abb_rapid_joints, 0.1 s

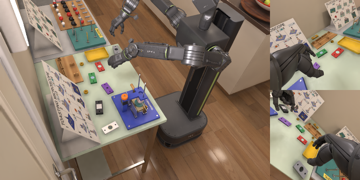R joints 144 70 -127 122 85 -68 49, 474 -279 199, 0 0 -100, 100 5 0, 40, tips 12 12 104, 20 66 105, 5 66 105, -8 34 55, -18 33 50. L joints 124 13 -125 88 102 -32 69, 576 -67 160, -9 -35 -93, -97 23 1, 35, tips 12 -7 104, 13 -71 105, 5 -37 62, -8 -34 55, -18 -33 50. Torso joints 610. Base. Camera 926 807 1046, -32 -56 -76, -90 43 6
T_ROB_R: MoveAbsJ [144.2,69.5,-126.5,122.0,85.1,-68.5,49.1], vmax, fine, tool0;
T_ROB_R: g_MoveTo 40.4;
T_ROB_R: Set_thumb [12.1,12.5,104.4];
T_ROB_R: Set_index [19.9,65.5,104.9];
T_ROB_R: Set_middle [4.8,65.5,105.4];
T_ROB_R: Set_ring [-8.4,33.7,55.4];
T_ROB_R: Set_little [-18.1,32.9,50.1];
T_ROB_L: MoveAbsJ [124.3,12.8,-124.6,88.5,102.2,-31.6,68.9], vmax, fine, tool0;
T_ROB_L: g_MoveTo 34.6;
T_ROB_L: Set_thumb [12.3,-6.8,104.4];
T_ROB_L: Set_index [12.8,-71.3,105.3];
T_ROB_L: Set_middle [5.5,-36.7,62.2];
T_ROB_L: Set_ring [-8.4,-33.7,55.4];
T_ROB_L: Set_little [-17.9,-32.9,49.9];
Set_torso [610.0];
Set_base [0.0,0.0,0.0];

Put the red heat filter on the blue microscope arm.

T_ROB_R: MoveAbsJ [144.3,69.5,-126.5,121.9,85.3,-68.5,49.0], vmax, fine, tool0;
T_ROB_R: g_MoveTo 40.6;
T_ROB_R: Set_thumb [11.7,12.5,104.4];
T_ROB_R: Set_index [20.4,65.9,104.9];
T_ROB_R: Set_middle [4.8,65.4,105.4];
T_ROB_R: Set_ring [-8.6,33.5,55.0];
T_ROB_R: Set_little [-17.7,32.8,49.3];
T_ROB_L: MoveAbsJ [115.6,3.9,-122.2,80.1,88.4,-31.7,87.2], vmax, fine, tool0;
T_ROB_L: g_MoveTo 34.8;
T_ROB_L: Set_thumb [12.2,-6.7,104.4];
T_ROB_L: Set_index [12.9,-71.4,105.3];
T_ROB_L: Set_middle [5.5,-36.7,62.3];
T_ROB_L: Set_little [-17.6,-32.9,49.9];
